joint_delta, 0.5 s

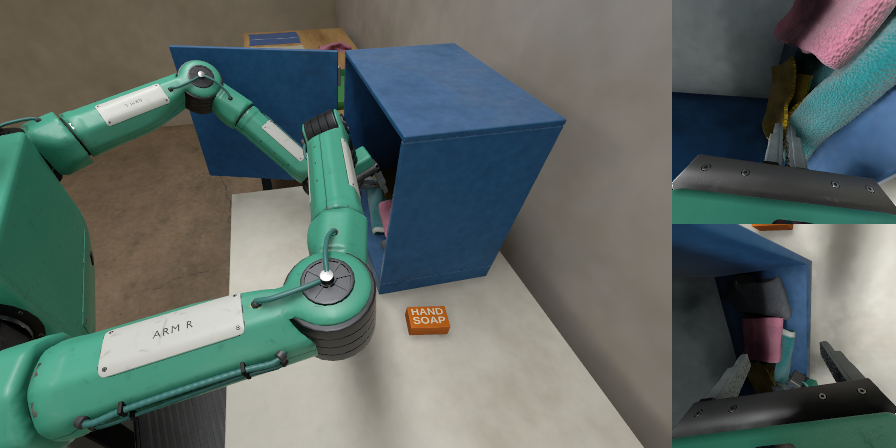R joints 96 15 -90 82 -110 86 167, 713 -14 215, 43 -7 -90, -89 14 -43, 96. L joints 98 18 -133 77 -164 47 30, 862 155 96, 93 4 -37, -37 -2 -93, 4. Torso joints 593. Base. Camera 371 -522 725, 33 63 -70, 89 -46 0

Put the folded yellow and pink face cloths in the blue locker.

L516499481523500510521496 B500500500
